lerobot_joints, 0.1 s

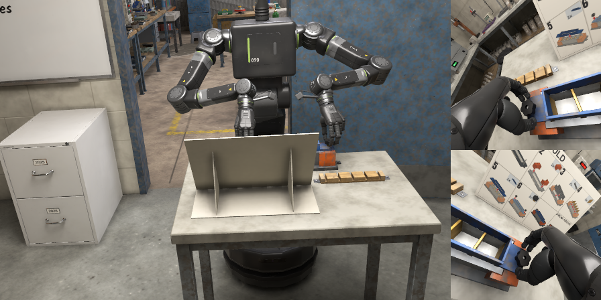R joints 47 30 -67 115 19 -94 74, 437 -83 102, 0 0 -100, 99 -10 0, 42, tips 15 18 124, 24 75 125, 6 75 125, -10 40 66, -21 39 59. L joints 51 52 -70 120 27 -86 83, 436 226 102, 0 0 -100, -95 -31 0, 43, tips 15 -18 124, 23 -75 126, 6 -75 125, -10 -40 66, -21 -39 60. Torso joints 374. Base. Camera 1993 -88 765, -91 -6 -40, -3 100 -7
{"right_j1.pos": 47.1, "right_j2.pos": 29.5, "right_j3.pos": -67.1, "right_j4.pos": 114.8, "right_j5.pos": 19.4, "right_j6.pos": -94.1, "right_j7.pos": 73.9, "right_grip.pos": 44, "right_thumb_x.pos": 14.9, "right_thumb_y.pos": 18.2, "right_thumb_z.pos": 124.2, "right_index_x.pos": 23.8, "right_index_y.pos": 75.2, "right_index_z.pos": 125.1, "right_middle_x.pos": 6.2, "right_middle_y.pos": 75.1, "right_middle_z.pos": 125.1, "right_ring_x.pos": -9.6, "right_ring_y.pos": 40.3, "right_ring_z.pos": 65.7, "right_little_x.pos": -21.2, "right_little_y.pos": 39.4, "right_little_z.pos": 59.0, "left_j1.pos": 50.7, "left_j2.pos": 52.1, "left_j3.pos": -70.5, "left_j4.pos": 120.3, "left_j5.pos": 26.8, "left_j6.pos": -85.7, "left_j7.pos": 83.0, "left_grip.pos": 44, "left_thumb_x.pos": 14.6, "left_thumb_y.pos": -17.7, "left_thumb_z.pos": 124.5, "left_index_x.pos": 23.4, "left_index_y.pos": -75.3, "left_index_z.pos": 125.6, "left_middle_x.pos": 6.4, "left_middle_y.pos": -75.5, "left_middle_z.pos": 125.2, "left_ring_x.pos": -10.2, "left_ring_y.pos": -40.3, "left_ring_z.pos": 65.9, "left_little_x.pos": -21.1, "left_little_y.pos": -39.2, "left_little_z.pos": 59.9, "t1.pos": 374.3, "forward.pos": 0.0, "left.pos": 0.0, "turn_left.pos": 0.0}

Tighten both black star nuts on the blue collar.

{"right_j1.pos": 49.5, "right_j2.pos": 36.6, "right_j3.pos": -68.6, "right_j4.pos": 115.5, "right_j5.pos": 28.8, "right_j6.pos": -77.3, "right_j7.pos": 56.3, "right_grip.pos": 44, "right_thumb_x.pos": 15.2, "right_thumb_y.pos": 18.1, "right_thumb_z.pos": 124.3, "right_index_x.pos": 23.8, "right_index_y.pos": 75.1, "right_index_z.pos": 125.1, "right_middle_x.pos": 6.2, "right_middle_y.pos": 75.1, "right_middle_z.pos": 125.1, "right_ring_x.pos": -9.7, "right_ring_y.pos": 40.2, "right_ring_z.pos": 64.8, "right_little_x.pos": -21.0, "right_little_y.pos": 39.4, "right_little_z.pos": 59.1, "left_j1.pos": 50.5, "left_j2.pos": 50.8, "left_j3.pos": -70.1, "left_j4.pos": 119.7, "left_j5.pos": 26.3, "left_j6.pos": -88.6, "left_j7.pos": 85.7, "left_grip.pos": 45, "left_thumb_x.pos": 13.9, "left_thumb_y.pos": -17.2, "left_thumb_z.pos": 124.5, "left_index_x.pos": 23.7, "left_index_y.pos": -75.3, "left_index_z.pos": 126.0, "left_middle_x.pos": 6.4, "left_middle_y.pos": -75.7, "left_middle_z.pos": 125.5, "left_ring_x.pos": -10.3, "left_ring_y.pos": -40.3, "left_ring_z.pos": 66.2, "left_little_x.pos": -21.4, "left_little_y.pos": -39.1, "left_little_z.pos": 59.7, "t1.pos": 374.7, "forward.pos": -0.1, "left.pos": -0.1, "turn_left.pos": 0.0}
